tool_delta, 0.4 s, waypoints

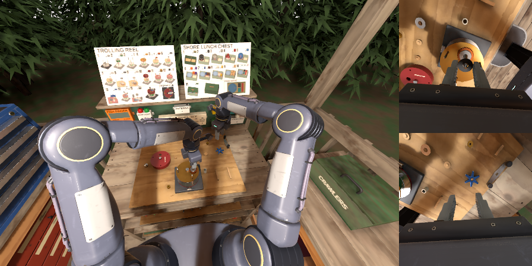R 114 539 530, 0 100 0, 67 0 74, 38. L -33 558 359, 0 100 0, 39 0 -92, 29. Base. Camera 723, 0 70 71, 100 0 0

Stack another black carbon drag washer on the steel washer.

R500500500 L500500504500500500471 B500500500
